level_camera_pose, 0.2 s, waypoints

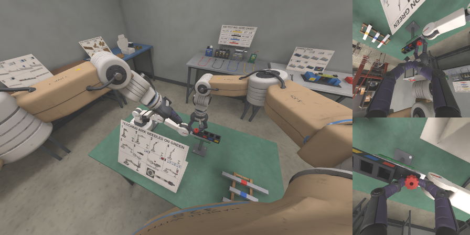R 123 560 438, 0 100 1, -100 0 8, 22, tips 0 -19 146, 0 20 146. L 13 365 343, 55 80 22, -40 3 91, 0, tips 0 8 146, 0 -1 145. Base. Camera 762, 0 72 70, 100 0 0
R531640359500600501400500508022t500500500i500500500 L503591336555580522460503591000t500500500i500500500 B500500500

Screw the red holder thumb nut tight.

R531640359501600500410501544008t500531484i500458475 Lt500471481i500537470
